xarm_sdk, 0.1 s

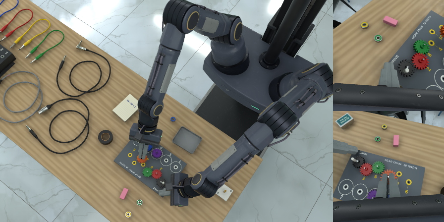R 628 -191 84, 54 20 -82, 34 -94 0, 3. L 691 -52 34, 34 -51 -79, -83 -56 0, 0. Base. Camera 876 72 1338, -33 -21 -92, -57 82 1
right.set_servo_cartesian([627.5, -190.9, 84.3, 179.9, -35.1, 20.1])
right.set_gripper_position(22)
left.set_servo_cartesian([690.6, -52.2, 33.6, 179.8, -37.6, -56.1])
left.set_gripper_position(0)
base.move(0.0, 0.0, 0.0)

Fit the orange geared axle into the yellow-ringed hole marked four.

right.set_servo_cartesian([635.8, -181.7, 71.7, 180.0, -35.1, 19.6])
right.set_gripper_position(0)
left.set_servo_cartesian([690.1, -51.7, 29.9, 179.7, -37.2, -56.1])
left.set_gripper_position(2)
base.move(-0.1, -0.1, 0.0)
